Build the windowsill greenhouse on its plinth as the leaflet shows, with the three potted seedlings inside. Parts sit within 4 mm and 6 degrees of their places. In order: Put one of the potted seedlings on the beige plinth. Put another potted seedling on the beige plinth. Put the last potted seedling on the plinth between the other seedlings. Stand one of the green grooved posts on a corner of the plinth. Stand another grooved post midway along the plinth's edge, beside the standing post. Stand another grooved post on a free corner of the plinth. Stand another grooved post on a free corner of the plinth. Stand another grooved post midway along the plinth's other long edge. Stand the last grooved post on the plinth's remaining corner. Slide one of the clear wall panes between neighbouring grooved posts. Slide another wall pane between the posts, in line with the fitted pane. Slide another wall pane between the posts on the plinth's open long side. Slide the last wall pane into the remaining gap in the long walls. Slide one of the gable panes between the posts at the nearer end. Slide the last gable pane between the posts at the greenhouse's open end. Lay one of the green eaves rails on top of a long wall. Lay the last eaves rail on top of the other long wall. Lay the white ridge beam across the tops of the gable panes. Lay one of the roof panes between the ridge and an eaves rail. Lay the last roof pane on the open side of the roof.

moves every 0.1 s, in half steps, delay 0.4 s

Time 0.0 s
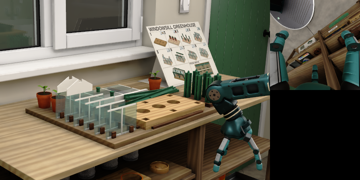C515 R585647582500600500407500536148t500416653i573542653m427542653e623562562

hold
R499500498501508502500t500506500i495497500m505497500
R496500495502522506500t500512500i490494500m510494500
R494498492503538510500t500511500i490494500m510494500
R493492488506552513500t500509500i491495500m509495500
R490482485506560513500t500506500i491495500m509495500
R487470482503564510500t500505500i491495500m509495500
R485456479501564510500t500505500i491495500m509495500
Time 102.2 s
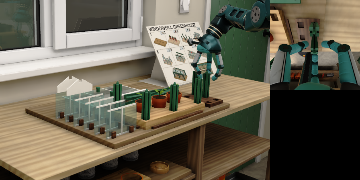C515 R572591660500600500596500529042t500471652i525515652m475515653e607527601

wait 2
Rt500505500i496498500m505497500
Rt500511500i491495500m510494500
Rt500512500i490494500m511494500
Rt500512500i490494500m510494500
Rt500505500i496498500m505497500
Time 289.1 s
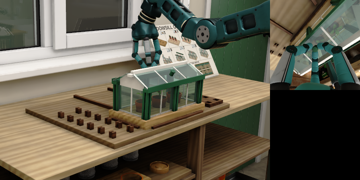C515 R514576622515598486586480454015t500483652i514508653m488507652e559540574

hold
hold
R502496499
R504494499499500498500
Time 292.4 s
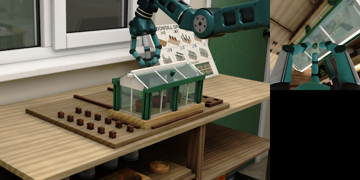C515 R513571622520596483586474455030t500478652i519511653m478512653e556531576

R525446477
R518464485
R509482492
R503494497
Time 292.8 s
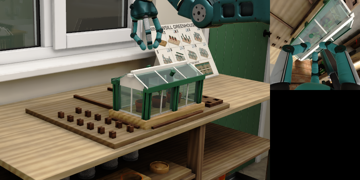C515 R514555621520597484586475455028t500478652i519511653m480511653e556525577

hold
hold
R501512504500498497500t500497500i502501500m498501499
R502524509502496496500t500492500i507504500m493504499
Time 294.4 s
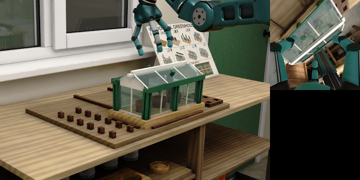C515 R520560622531594489587467464109t500436653i554531653m446531653e556527576

R504530502502492496500t500499500
R506530501502494496500t500501500
R506530498501494494500
R506524498502496496500
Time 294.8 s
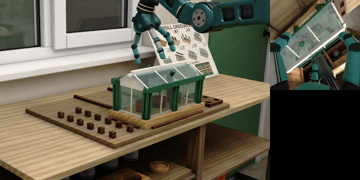C515 R521567624537593492587462469139t500422653i567539652m432539652e555529576

R505514496
hold
hold
hold
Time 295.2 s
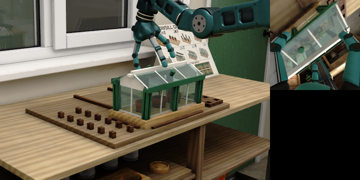C515 R522573624541591495587459473140t500421653i567539652m432539652e556532575

hold
hold
hold
R500500500
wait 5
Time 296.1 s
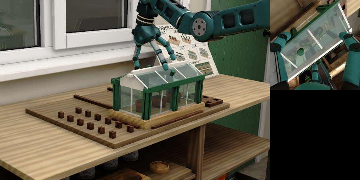C515 R523575624541591496587459473140t500421653i567539652m432539652e556535574

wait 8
R506496498
R509494495
R509494495
R509496498
hold
R504500502
hold
R503500503
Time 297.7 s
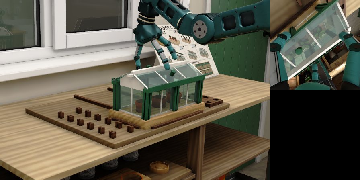C515 R524574623541591496587459473140t500421653i567539652m432539652e557537574

hold
R504498502
hold
R503500500
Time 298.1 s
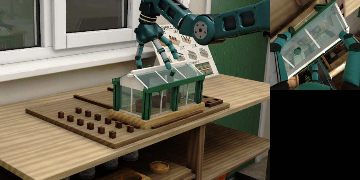C515 R525574623541591496587459473140t500421653i567539652m432539652e557537574

hold
hold
R500500503
R498500504
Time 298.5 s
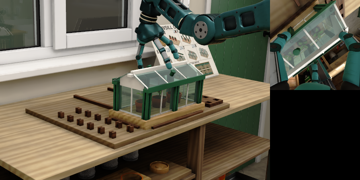C515 R526574624541591496587459473140t500421653i567539652m432539652e557537574

R495496504
R494492505
R494488505500498500500
R495484504
R497480503503498503500
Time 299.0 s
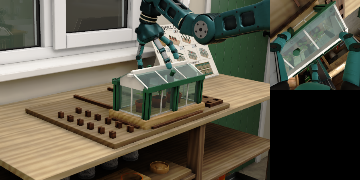C515 R525574624542591496587459473140t500421653i567539652m432539652e557536575

R497480503505498509500
R498472501508494516500
R501464494511490522500
R508474478515488527500
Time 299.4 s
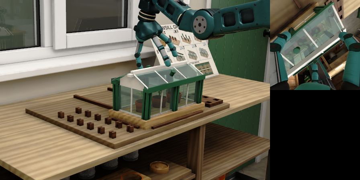C515 R524571625541591496587459474140t500421653i567539652m432539652e556532575

R515490462516488528500
R523504452516486528500
R526510450516484528500
R529516447513484528500
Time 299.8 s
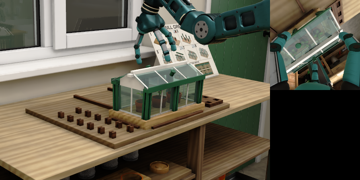C515 R523566625531595503592471476140t500421653i567539652m432539652e558538575

R530516449513482525500
R535518448513480525500
R538520445515478524500
R542522441514476523500
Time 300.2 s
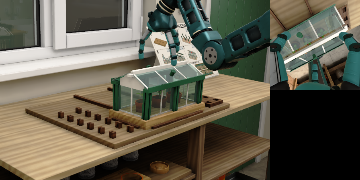C515 R527565615505598520599498486140t500421653i567539652m432539652e569561567

R548526439514474520500
R552536441513474515500
R552544446511474509500
R546552459508476504500
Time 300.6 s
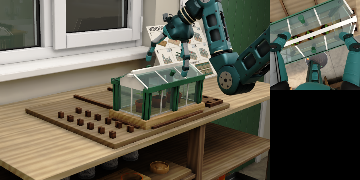C515 R534569604483594530598517502140t500421653i567539652m432539652e582577557

R535556473507482502500
R518546487504488499500
R506534498502492499500
R498526504500496500500
